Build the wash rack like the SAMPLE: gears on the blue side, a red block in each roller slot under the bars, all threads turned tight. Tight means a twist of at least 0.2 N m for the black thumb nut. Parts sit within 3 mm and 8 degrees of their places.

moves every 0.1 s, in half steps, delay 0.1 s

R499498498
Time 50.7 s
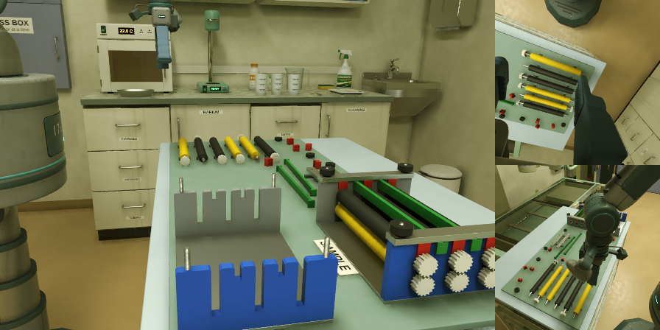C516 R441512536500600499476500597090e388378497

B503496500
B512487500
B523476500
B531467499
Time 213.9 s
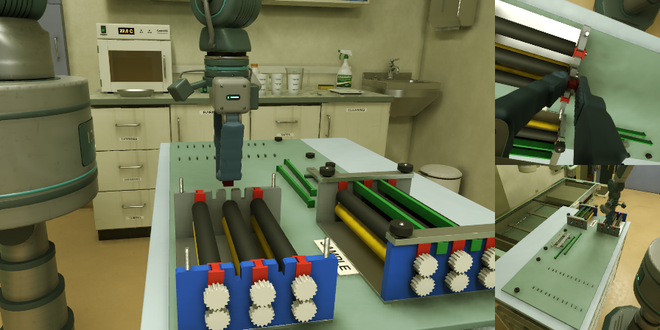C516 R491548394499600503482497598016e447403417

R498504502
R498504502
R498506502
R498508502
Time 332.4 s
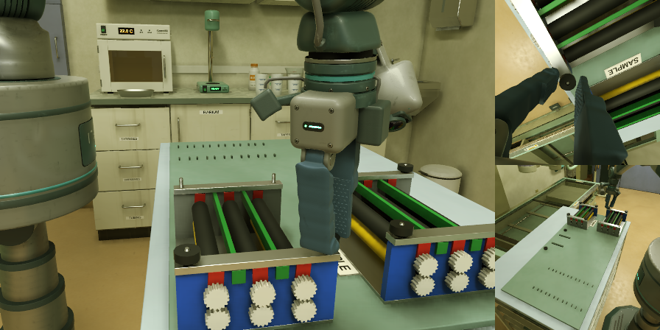C516 R521547344504599509544490589030e454437393

R482498501500384500500
R482498497500384500500
R482498496498384500500
R484496492498384499500
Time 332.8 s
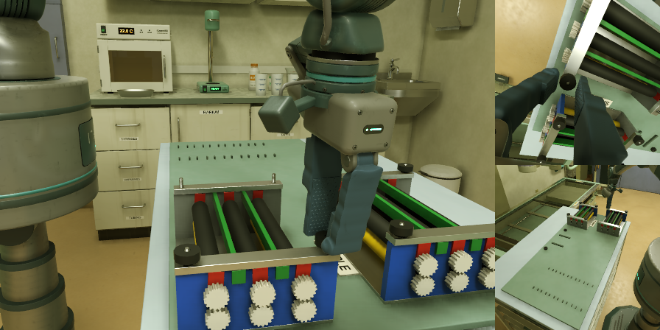C516 R517547344495599509451490587030e455439393

R488496490499382502500
R490500487499382501500
R494504487498384501500
R497504486498384501500
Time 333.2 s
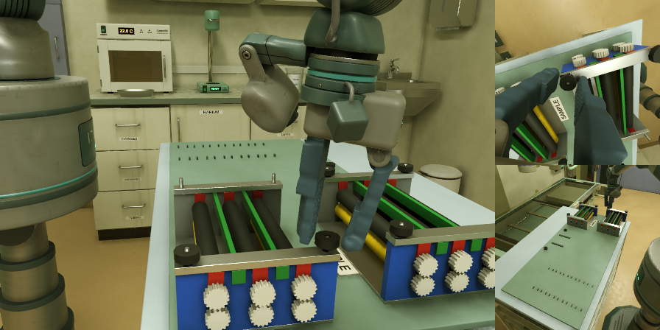C516 R515547341490599503405490528030e456439393

R502504488498386500500
R505500490498400500500
R504498493498422499470
R502496496498454499500
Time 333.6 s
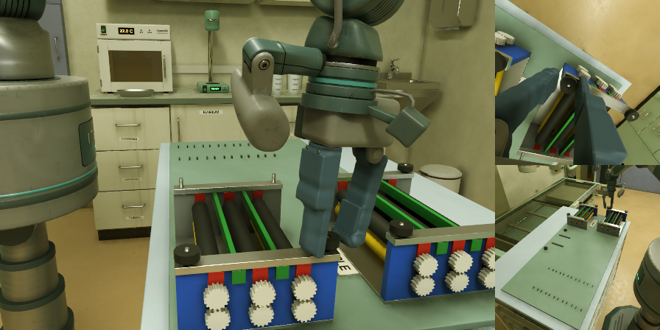C516 R516549338491599494418490444030e456438395

R499496502500484500500
hold
hold
hold
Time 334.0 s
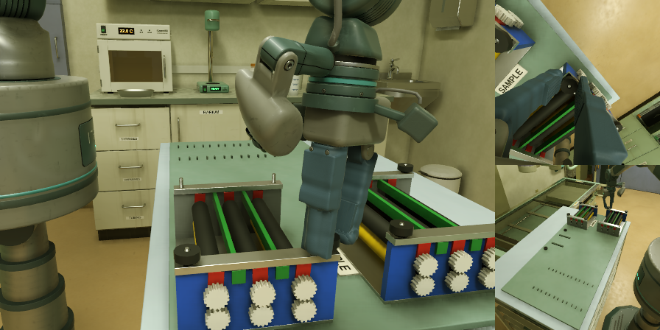C516 R517549338492599493426489434024e456438395

R495496506500532500500
R493496509501566498500
R494496513501592498500
R493496515501608498500
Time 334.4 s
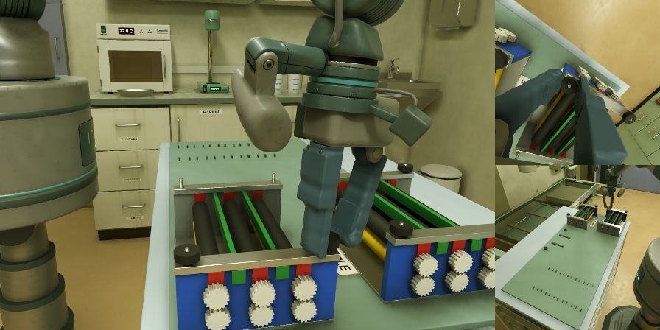C516 R516549339491599496409490461024e456438395

R496498515500614500500
R499498516502616500500
R503496516502616500500
R506496515502616499500
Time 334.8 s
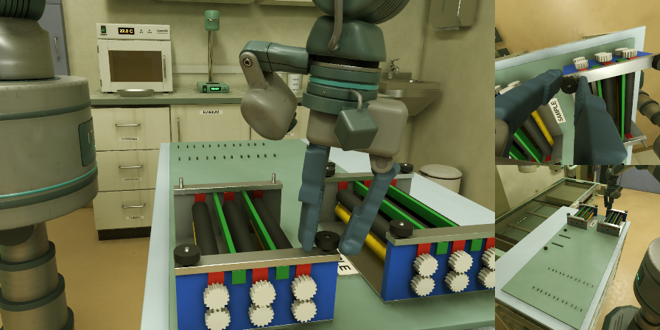C516 R516549342490599504410490542024e456441393

R508496512502616499500
R510496510501616499500
R512496507501616498500
R513496504501616498500
